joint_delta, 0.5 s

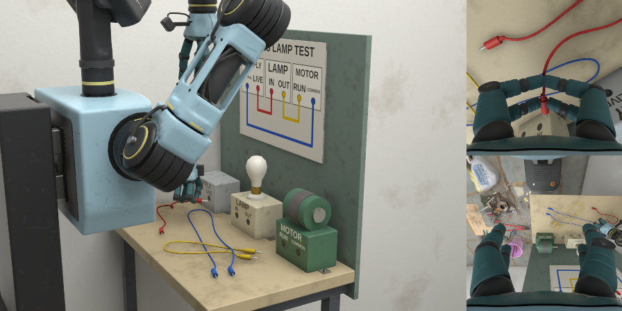R joints 145 14 -90 90 144 -102 -8, 285 15 477, 0 0 -100, 0 100 0, 112, tips 19 -66 131, 19 66 131, -19 66 131, -19 -66 131. L joints 9 53 -6 104 -125 101 63, 429 396 58, 3 -1 -100, 68 74 2, 0, tips 19 4 109, 19 -7 109, -19 -11 107, -19 11 107. Torso joints 751. Base. Camera -307 -1123 635, 49 84 -25, 86 -50 0

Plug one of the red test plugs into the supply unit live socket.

R500500500499500500499500 L505503537388487460717500t500487488i500519482m500517485r500483485 B500500500
